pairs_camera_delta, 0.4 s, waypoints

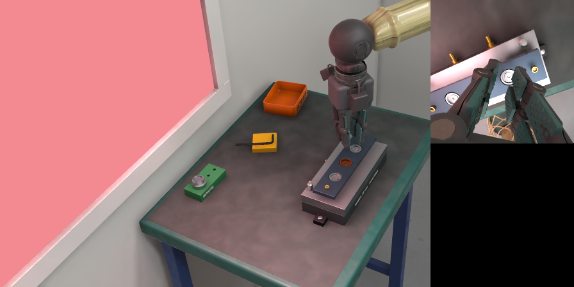R 296 -22 1299, 13 77 62, 96 -27 13, 21. Camera 1746, -13 -77 -62

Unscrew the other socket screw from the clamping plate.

position x=-16 y=+19 z=-22 rotation rx=+6.2 ry=+35.8 rz=+28.8
